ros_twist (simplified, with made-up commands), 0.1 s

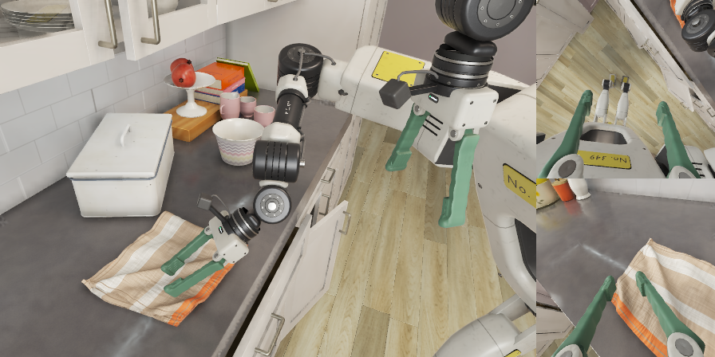R 727 -212 76, 80 8 -59, 10 -100 0, 40. L 357 -58 357, -4 -1 -100, 0 -100 1, 124. Camera 694 306 643, -23 -81 -55, -97 24 6

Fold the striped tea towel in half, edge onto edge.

right_twist: {linear: {x: -0.005, y: -0.148, z: -0.006}, angular: {x: 0.00, y: -0.01, z: -0.08}}
right_gripper: {position: 0.000}
left_twist: {linear: {x: 0.000, y: 0.001, z: 0.000}, angular: {x: 0.00, y: 0.00, z: 0.00}}
left_gripper: {position: 0.124}
